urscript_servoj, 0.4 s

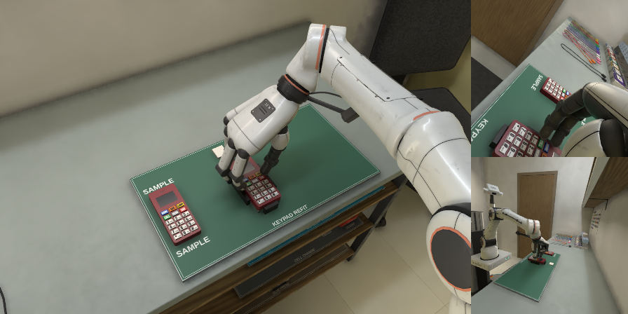R joints 16 30 72 1 109 -145, 639 -30 54, 1 2 -100, 0 100 2, 43, tips 21 35 176, 34 99 178, 9 99 177, -14 57 93, -31 56 85. Torso joints 332. Base. Camera 262 267 688, 53 -35 -77, -50 -86 5
servoj([0.2735, 0.5272, 1.2482, 0.0217, 1.9082, -2.5310])
rq_move(174)
set_thumb([0.021, 0.035, 0.176])
set_index([0.034, 0.099, 0.178])
set_middle([0.009, 0.099, 0.177])
set_ring([-0.014, 0.057, 0.093])
set_little([-0.031, 0.056, 0.085])
set_torso([0.332])
set_base([0.000, 0.000, 0.0000])

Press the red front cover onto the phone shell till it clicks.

servoj([0.2736, 0.5374, 1.2591, 0.0270, 1.8926, -2.5324])
rq_move(169)
set_thumb([0.021, 0.033, 0.177])
set_middle([0.009, 0.099, 0.178])
set_ring([-0.014, 0.057, 0.094])
set_little([-0.030, 0.056, 0.084])
set_torso([0.331])
